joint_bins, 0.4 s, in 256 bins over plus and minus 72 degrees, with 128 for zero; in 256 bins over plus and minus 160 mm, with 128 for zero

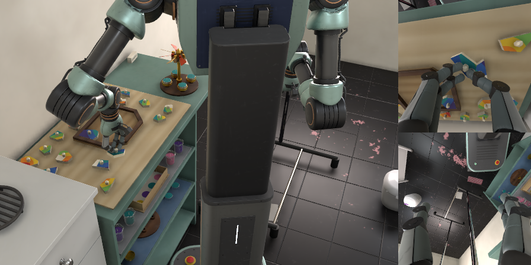R joints -29 2 127 2 -99 -89, 258 -242 969, 0 0 -100, 0 100 0, 126, tips 0 -75 146, 12 74 147, -12 74 147. L joints -45 38 112 27 -59 -22, 198 381 884, 9 1 -100, -79 61 -6, 4, tips 0 12 145, 12 -11 147, -12 -7 146. Torso joints 931. Base. Camera -1055 220 1955, 77 -9 -63, -10 -99 1

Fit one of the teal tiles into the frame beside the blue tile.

128 128 128 128 128 128 255 128 128 128 128 128 128 128 128 128 140 125 123 126 117 193 0 128 128 128 128 128 128 128 128 128 128 128 128 128
